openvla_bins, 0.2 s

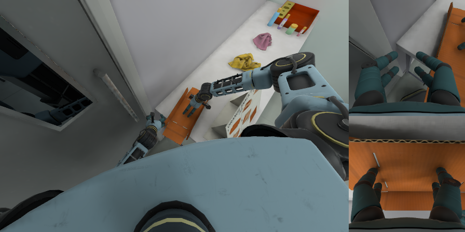R 112 -63 795, -23 27 93, -48 80 -36, 112, tips 19 -66 131, 19 67 131, -19 66 131, -19 -66 131. L -107 13 722, 7 -43 90, 100 8 -4, 35, tips 19 26 131, 19 -26 131, -19 -25 131, -19 25 131. Base. Head -17 66. Camera 718, 0 -41 -91

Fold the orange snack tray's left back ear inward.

128 128 128 128 128 128 233 128 128 128 128 128 128 128 128 128 128 128 128 144 137 120 128 128 128 80 128 128 128 128 128 128 128 128 128 128 128 128 128 128 128 128 128
